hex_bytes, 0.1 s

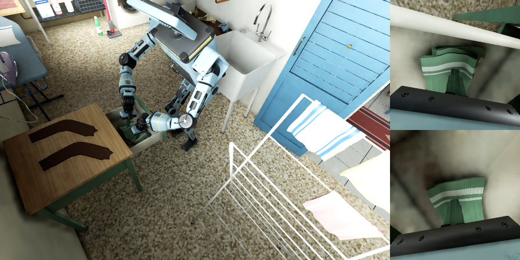R -394 1212 890, -13 94 -32, 74 31 60, 0. L -311 1210 785, -34 94 -5, -74 -31 -60, 0. Base. Camera 1806, 8 81 59, 100 -10 0

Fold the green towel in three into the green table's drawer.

805805815800800800FFA8047F781C800800800FFF800800800
